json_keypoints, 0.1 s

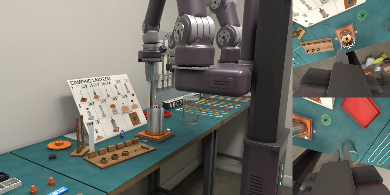R 389 -297 217, -1 1 -100, 50 -87 -1, 14. L 361 -14 276, 0 0 -100, -49 -87 0, 0. Base. Camera -304 978 407, 56 -81 -18, -82 -57 2
{"right": {"points": [390.4, -298.0, 337.0, 380.4, -282.2, 217.3, 397.4, -312.0, 216.9]}, "left": {"points": [360.3, -14.1, 396.4, 355.8, -23.0, 276.3, 365.8, -5.3, 276.4]}, "base": [0.0, 0.0, 0.000]}

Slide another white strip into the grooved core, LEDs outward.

{"right": {"points": [390.2, -298.0, 337.1, 380.2, -282.3, 217.3, 397.3, -312.1, 216.9]}, "left": {"points": [360.2, -14.7, 391.1, 355.7, -23.6, 271.1, 365.7, -5.8, 271.1]}, "base": [-0.1, -0.2, 0.000]}
